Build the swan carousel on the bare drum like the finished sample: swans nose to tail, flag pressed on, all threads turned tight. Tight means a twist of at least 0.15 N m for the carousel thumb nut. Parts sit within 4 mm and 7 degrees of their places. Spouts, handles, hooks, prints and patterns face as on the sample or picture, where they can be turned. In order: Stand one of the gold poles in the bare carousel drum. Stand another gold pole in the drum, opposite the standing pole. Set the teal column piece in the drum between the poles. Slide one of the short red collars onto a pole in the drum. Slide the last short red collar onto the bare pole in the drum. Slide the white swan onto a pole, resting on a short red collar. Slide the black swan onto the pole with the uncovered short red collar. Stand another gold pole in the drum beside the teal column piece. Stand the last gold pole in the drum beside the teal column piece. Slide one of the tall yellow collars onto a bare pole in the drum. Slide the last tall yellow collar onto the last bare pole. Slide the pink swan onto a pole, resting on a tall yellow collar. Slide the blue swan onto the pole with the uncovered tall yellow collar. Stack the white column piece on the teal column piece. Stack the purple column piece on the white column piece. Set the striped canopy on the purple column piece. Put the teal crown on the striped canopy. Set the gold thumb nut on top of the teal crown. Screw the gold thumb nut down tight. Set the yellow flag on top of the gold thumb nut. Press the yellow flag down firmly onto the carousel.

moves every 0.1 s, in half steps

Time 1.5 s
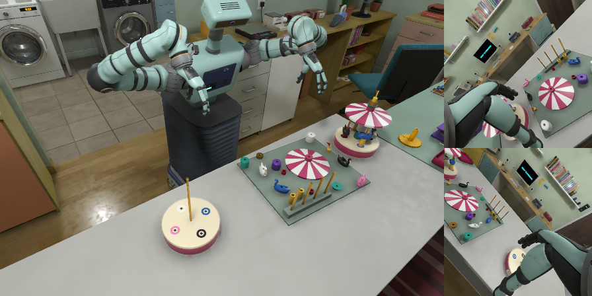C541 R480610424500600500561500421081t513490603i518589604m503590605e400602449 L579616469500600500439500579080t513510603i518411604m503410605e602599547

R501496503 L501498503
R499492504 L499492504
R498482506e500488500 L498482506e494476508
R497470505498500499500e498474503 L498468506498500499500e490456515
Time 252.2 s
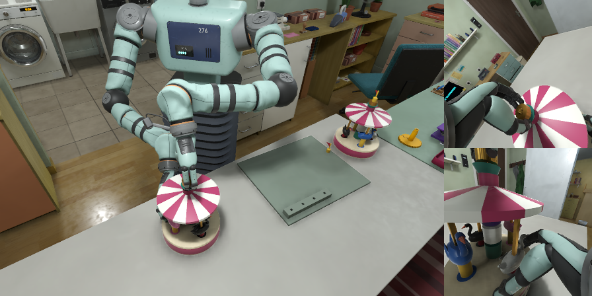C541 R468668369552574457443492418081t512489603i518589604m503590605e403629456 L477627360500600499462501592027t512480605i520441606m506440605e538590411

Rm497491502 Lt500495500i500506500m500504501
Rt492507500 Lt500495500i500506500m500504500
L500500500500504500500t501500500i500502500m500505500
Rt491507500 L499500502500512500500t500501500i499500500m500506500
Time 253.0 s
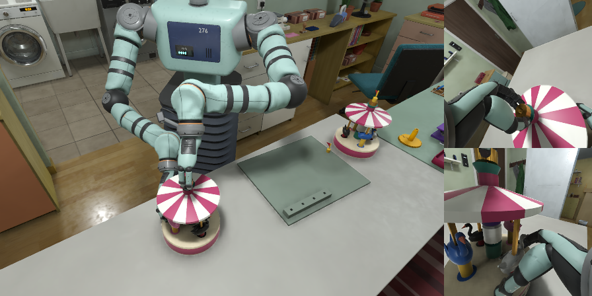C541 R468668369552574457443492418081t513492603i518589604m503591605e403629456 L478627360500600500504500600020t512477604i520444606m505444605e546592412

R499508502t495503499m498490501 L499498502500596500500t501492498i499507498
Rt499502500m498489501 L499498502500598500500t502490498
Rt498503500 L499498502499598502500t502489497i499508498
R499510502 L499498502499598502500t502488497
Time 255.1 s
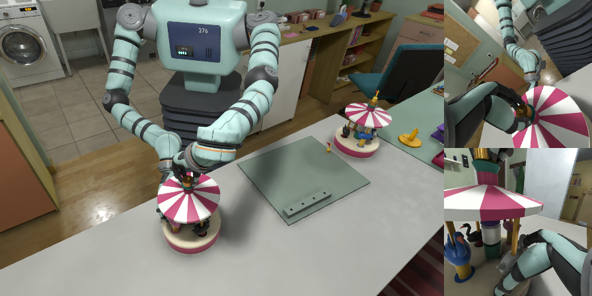C541 R468668369551574456443491418081t514492602i518589604m504589605e403629456 L478627360499600500581500441020t513478605i521445606m506446605e524584410

Lt501490498i499505499m500502500
Lt500497500i500501500m500501500
Rt498502500 Lt500501500i500499500m500499500
Rt497502500m495495501 Lt500501500i500499500
Rt500502500 Lt500501500i500498500m500498500
Rt496502500m495496501 Lt500502500i500497500m500497500
Rt497502500 Lt500505500i500493500m500494500
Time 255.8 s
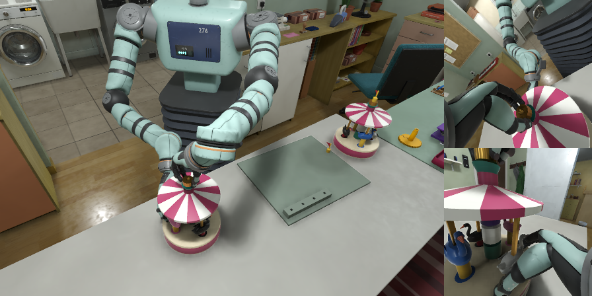C541 R468668369552574456443491418081t514492602i518589604m504589605e403629456 L478627361500600500581500441025t513481605i521443606m506443605e524584410

Lt500505499
Lt500503499m500496500
Rt496502500 Lt500500499
Lt500499500
Li499501499
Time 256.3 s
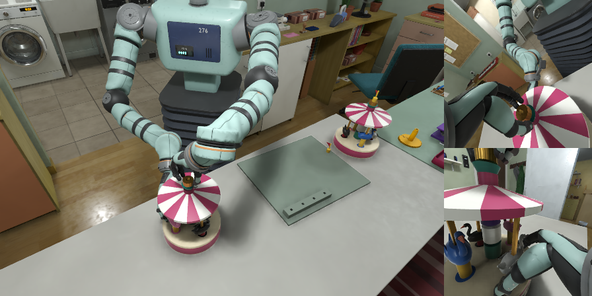C541 R468668369552574456444491418081t514493602i518589604m504589605e403629456 L478627361500600500581500441034t513484604i521437606m506438605e524584410

Rm494496501 L497498501
Rt497502500 L492498502
Rt496502500 L484498502500496500500
L473498497500484500500
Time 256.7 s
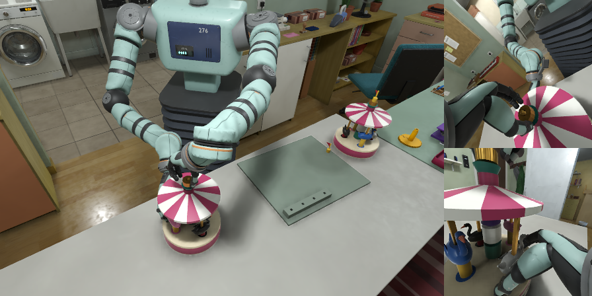C541 R468668369552574456444491418081t514493602i518589604m503590605e403629456 L475627360500600500583500444035t513485604i520438605m506438605e523584410

Rt500501500 L467498492500472500500
Rt497501500 L464498500500466500500
Rt496502500 L469498510500466500500t501496500
L480498523499466502500t502495500
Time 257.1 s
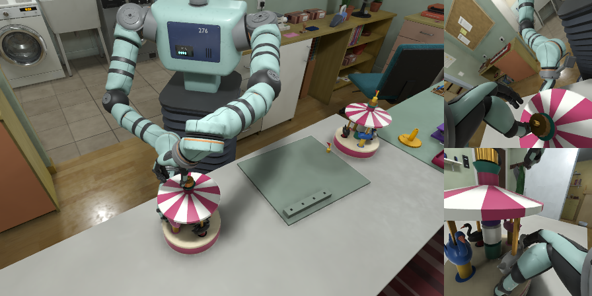C541 R468668369552574456444491418081t514493602i518589604m503589605e403629456 L468627361501600500594499466034t510485604i520438605m506438605e527587410

Rt498501500m495497501 L495498528499464502500t503496500
Rt496502500 L514500526502464501500t505498500
Rt500501500 L524500518502466501500
Rt496502500 L531500504502466501500t503503500
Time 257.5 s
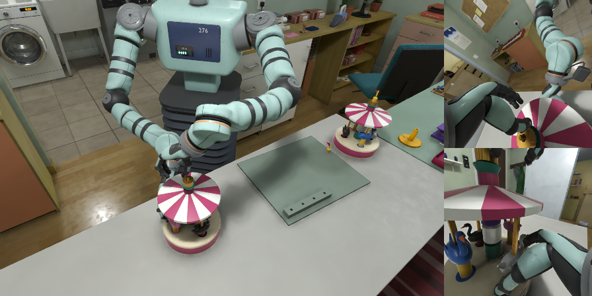C541 R468668369552574456444491418081t514493602i518589604m503590605e403629456 L471627365500600500600500491029t514480604i520438605m506438605e542593412

Rt497501500 L533500491502466501500t501504500
Rt496501500 L527500477500466500500t500504501
Rt495501500m495496500 L518500466500466500500t499504501
Rt496501500 L504500462500466500500t497503501
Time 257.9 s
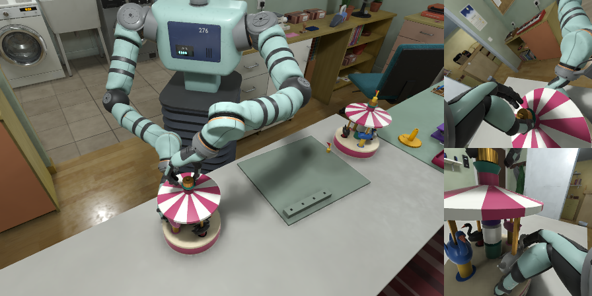C541 R468668369552574456444491418081t514493603i518589604m503590605e403629456 L476627360500600500598500518034t516485605i520438605m506438605e549594413

Rt498501500 L491498463500466500500
Rt496501500 L479498471499466502500t496499500
Rt499501500m495496501 L472498481499466502500
Rt496501500 L469498496500466500500t499496499
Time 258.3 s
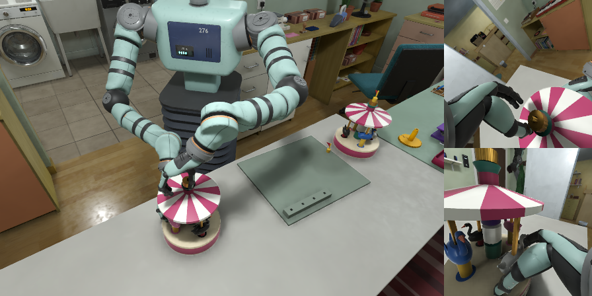C541 R468668369552574456444491418081t515493603i518589604m503590604e403629456 L472627354500600500590500543037t509488605i520438605m506438605e546592412

Rt499501500 L469498510500466500500t502495499
Rt496501500m495497502 L479498524498466499500t505496499
Rt497502500 L494498530498466499500t507499500
Rt495502500 L513498528500466500500t506503501
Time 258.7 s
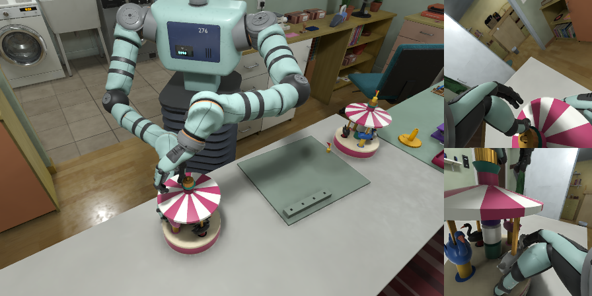C541 R468668369552574456444491418081t514493603i518589604m503589605e403629456 L469627358500600500576500565029t513479603i520438605m506438605e548591412

Rt497501500 L526498522502466501500
R497510501t495501500 L534500511500466500500t501505501
Rt496501500 L537500496500466500500
Rt498501500 L534498482500466500500t498504500
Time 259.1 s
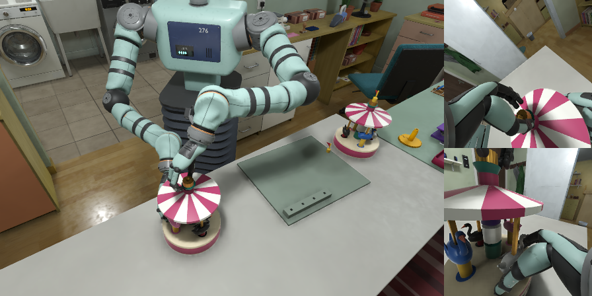C541 R468668369552574456444491418081t514494603i518589604m503590606e403629456 L477627359500600500557500582033t516484604i520438605m506438605e554590414

Rt496501499 L525498474500468500500t497502500
Rt499500500 L512498467500468500500t497501500
L504500469500470500500t497499500
Rt497501500 L510500485501482498500t498497500e495490497
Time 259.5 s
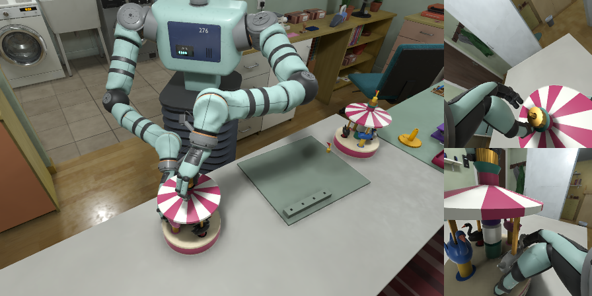C541 R468668369552574456444491418081t515494603i518589604m503590606e403629456 L480627353500600500537500593037t512487605i520438605m506438605e553589413

Rt495501500 L515498503t499496500
Rt496501499 L510496521t500497500
Rt497501500 L499498533
Rt496501499m495497500 L482498534500500500500t501499500
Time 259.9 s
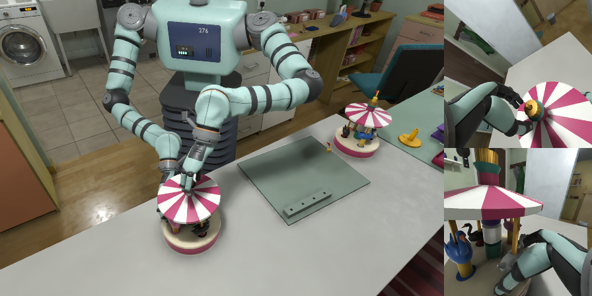C541 R468668369552574456444491418081t515494603i518589604m503590606e403629456 L481627358500600500536500593033t512484605i520438605m506438605e556588413

Rt499500500 L471498529
Rt496501500m495496500 L480498515
Rt496501500 L492498504
Rt496501500
Rt495501500
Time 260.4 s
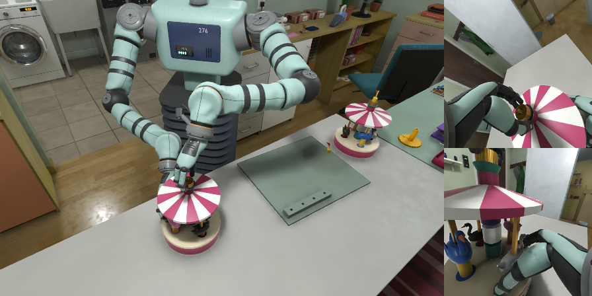C541 R468668369552574456444491418081t515493603i518589604m503590605e403629456 L478627361500600500536500593033t513484605i520438605m506438605e554589413

Rt496501499 L500498500
hold
Rm495496501 L498500499
hold
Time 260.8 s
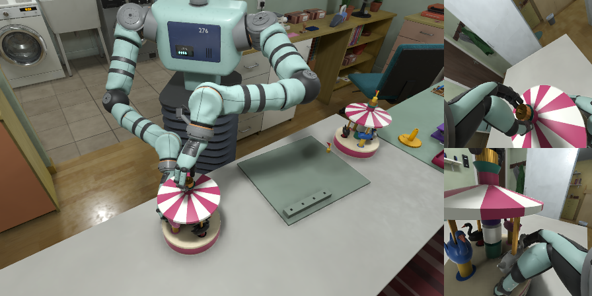C541 R468668369552574456444491418081t515493602i518589604m503590605e403629456 L478627361500600500536500593033t513484605i520438605m506438605e554589413

Rt495501500m495496502 L498498499
Rt496501500
hold
Rt495501500
Rt496501500
hold
Rt497501500
Rt496501500
hold
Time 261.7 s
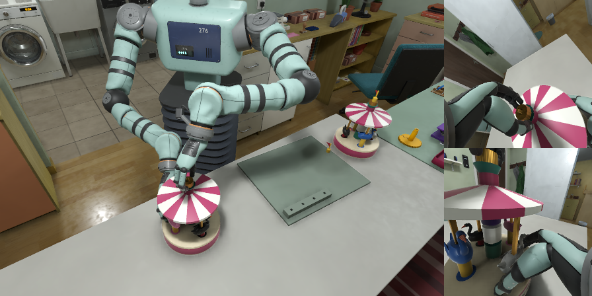C541 R468668369552574456443491418081t514494603i518589604m503590605e403629456 L478627360500600500536500593033t513484605i520438605m506438605e554589413

Rt499500500m495495501 L499498494
Rt497500500 L500498486
Rt495500500 L507498478500492500500
Rt496501500 L516498472500478500500
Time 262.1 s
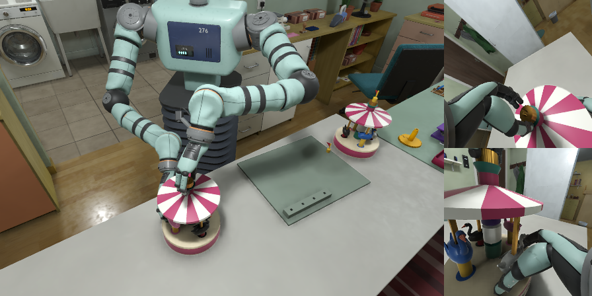C541 R468668369552574456443491418081t515494603i518589604m503590605e403629456 L479627357500600500531500595036t513486605i520438605m506438605e553589413

Rt497500499 L514500468500470500500
Rt495500499 L502500468500468500500
Rt496500499m495495500 L489498473498468499500t501496499
Rt499500500 L476498482498468499500
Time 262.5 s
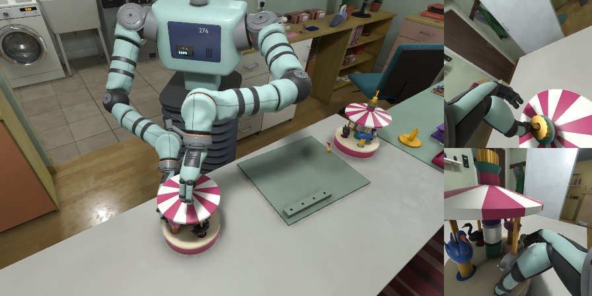C541 R468668369551574456443491418081t514494603i518589604m503590605e403629456 L479627350500600500508500600033t510483604i520438605m506438605e547588411

L472498495498468499500t503497500
Rt496501500 L471498511498468499500t504500500
Rt499501500 L479498524500468500500t504502501
Rt495501500m496495502 L492498533500468500500t503504501
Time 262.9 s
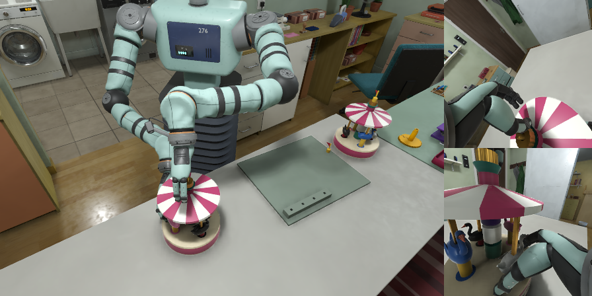C541 R468668369552574456444491418081t515493603i518589604m503589604e403629456 L475627353500600500483500599029t514480604i520438605m506438605e538587410

Rt499501500 L508500534500468500500t501504501
Rt495501500 L520500531500468500500t499504501
L532500521500468500500t498504500
Rt496501500 L538500511501468498500t496503500
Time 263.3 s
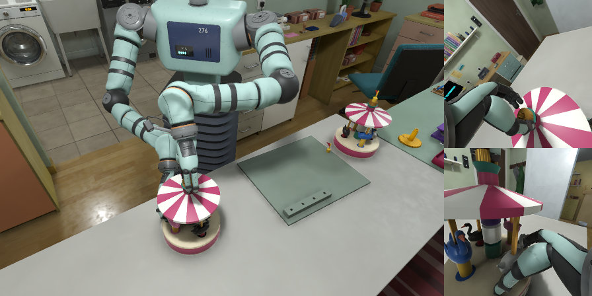C541 R468668369552574456443491418081t515493603i518589604m504589605e403629456 L479627359499600500460500592036t516487605i520438605m506438605e539587410

Rt497501499m495496501 L538500497501468498500t496500500
L533498484500468500500t497498500
L524498490500476500500t498496500
Rt497501500 L513498509t500495499
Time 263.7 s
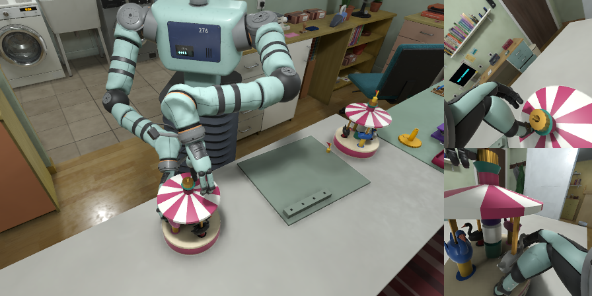C541 R468668369552574456443491418081t515493602i518589604m504590605e403629456 L486628357500600500442500582035t511486605i520438605m506438605e539586410

L497498519
L480498523t501498500
L466498515
L457498500
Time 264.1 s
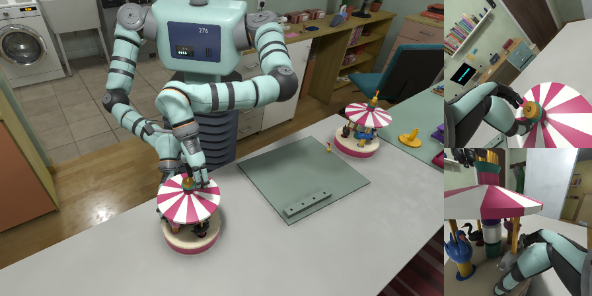C541 R468668369552574456443491418081t515493603i518589604m504590605e403629456 L481628361500600500442500582033t512484605i520438605m506438605e537585410

L466498494t501500500
L483498496
hold
hold
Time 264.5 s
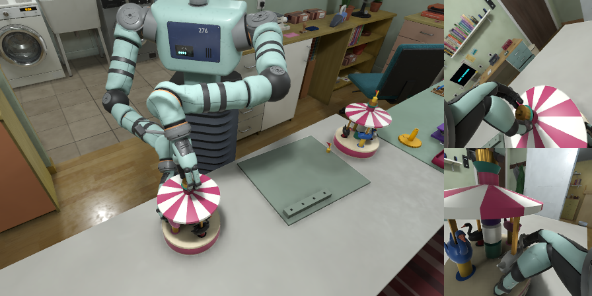C541 R468668369552574456444491418081t515493603i518589604m504590605e403629456 L477628360500600500442500582033t513484604i520438605m506438605e532585409

hold
hold
L502498501500498500500t500497500i500502500m500503500
Lt500495500i500503500m500505500
hold
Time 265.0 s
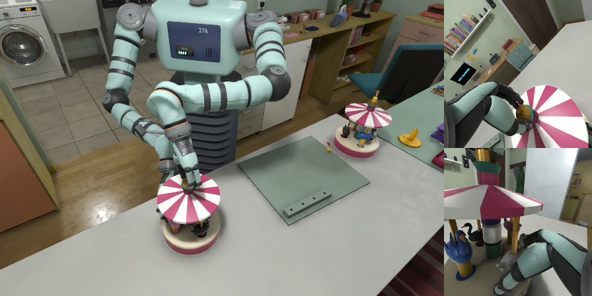C541 R468668369552574456444491418081t515493603i518589604m504590605e403629456 L478628360500600500442500581029t513482604i520439605m506440605e533585409

Rm495495502 L500498500500502500500t500495500i500503500m500505500
L500498500500506500500t500496500i500503500m500505500
L500498500500514500500t500501500i500503501m500505500
Rm495495501 L500498500500530500500i500503501m500499500
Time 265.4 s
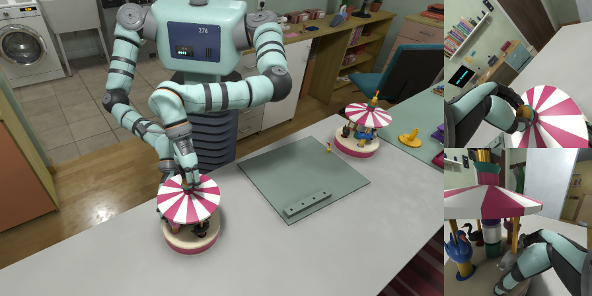C541 R468668369551574456443491418081t515494603i518589604m504590606e403629456 L478627360500600500446500584023t513479605i520443605m506444606e534585409

L500500500500550500500i500504500
L500500500500574500500i500506500
L501498503500592500500t500493499i500504499m499505499
L501498503500600500500t501482495i499508497m499510497
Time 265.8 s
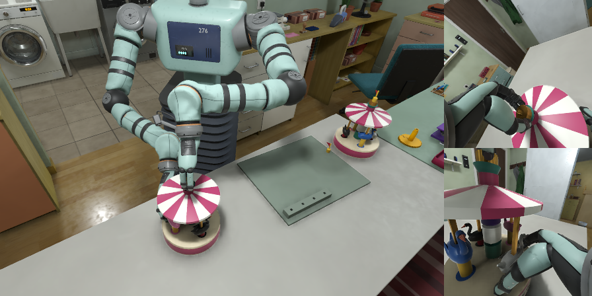C541 R468668369551574456443491418081t515493603i518589604m504590606e403629456 L478628360500600500496500600023t513480605i520445606m506443605e546589411

Rm495495500 L502500501502600501500t503473491i498513495m499514495
L500498500502600501500t503473489i498515494m500513494
L500498500500600500500m500513494
L500498500499602502500t503473490
